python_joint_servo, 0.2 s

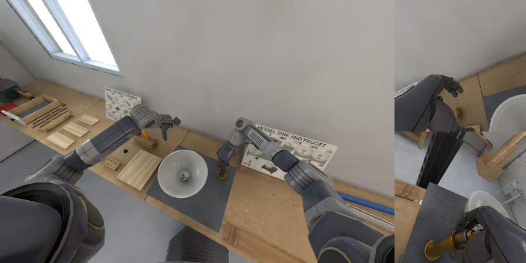R joints 20 56 -73 49 87 -96 -115, 467 -101 1019, 0 -1 -100, -79 62 -1, 30, tips 16 24 124, 25 68 125, 3 69 125, -10 40 58, -21 40 53. L joints 56 62 -82 106 39 -78 44, 520 211 1174, 0 0 -100, -100 0 0, 69, tips 15 -5 125, 24 -88 126, 6 -88 125, -10 -40 66, -21 -39 60. Torso joints 822. Base. Camera 112 10 1679, 65 8 -76, 13 -99 0
right.servo_j([0.341, 0.980, -1.273, 0.859, 1.513, -1.668, -2.016])
right.gripper.move(0.030)
right.move_thumb(0.016, 0.024, 0.124)
right.move_index(0.025, 0.068, 0.125)
right.move_middle(0.003, 0.069, 0.125)
right.move_ring(-0.010, 0.040, 0.058)
right.move_little(-0.021, 0.040, 0.053)
left.servo_j([0.982, 1.088, -1.429, 1.850, 0.683, -1.354, 0.773])
left.gripper.move(0.069)
left.move_thumb(0.015, -0.005, 0.125)
left.move_index(0.024, -0.088, 0.126)
left.move_middle(0.006, -0.088, 0.125)
left.move_ring(-0.010, -0.040, 0.066)
left.move_little(-0.021, -0.039, 0.060)
torso.move(0.822)
base.move(0.000, 0.000, 0.000)

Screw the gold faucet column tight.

right.servo_j([0.529, 0.857, -1.227, 1.072, 1.441, -1.506, -1.635])
right.gripper.move(0.015)
right.move_thumb(0.020, 0.071, 0.101)
right.move_index(0.021, 0.042, 0.116)
right.move_middle(0.005, 0.045, 0.114)
right.move_ring(-0.010, 0.041, 0.057)
right.move_little(-0.021, 0.041, 0.052)
left.move_thumb(0.015, -0.004, 0.125)
left.move_middle(0.006, -0.089, 0.125)
left.move_ring(-0.010, -0.041, 0.066)
